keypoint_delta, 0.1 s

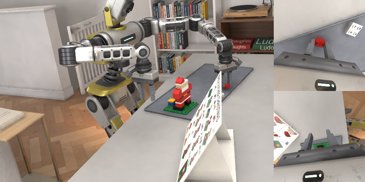R -26 564 1279, 1 100 0, -80 1 60, 46. L 391 683 1599, 0 100 -1, -92 0 -39, 30. Base. Camera 717, -5 38 92, 99 13 0

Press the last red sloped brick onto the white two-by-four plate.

R500500500 L460463473527500516473500485
